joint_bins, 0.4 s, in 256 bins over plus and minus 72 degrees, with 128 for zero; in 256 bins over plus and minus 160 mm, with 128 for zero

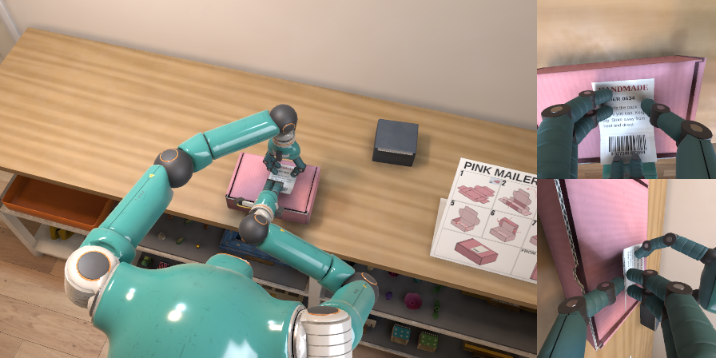R joints 48 21 -53 121 -10 -100 65, 482 -29 104, 82 -1 -57, 57 0 82, 1, tips 0 -10 146, 12 8 146, -12 8 147. L joints 94 14 -65 48 78 -90 134, 563 -36 90, 0 0 -100, -14 -99 0, 34, tips 0 26 146, 12 -25 146, -12 -24 146. Torso joints 468. Base. Camera -306 -262 1459, 51 16 -84, 25 -97 -4

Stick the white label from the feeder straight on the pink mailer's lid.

128 128 128 128 128 128 128 37 128 121 128 128 132 129 128 133 128 128 128 128 128 128 128 128 74 128 128 128 128 127 129 128 127 128 128 128 128 128
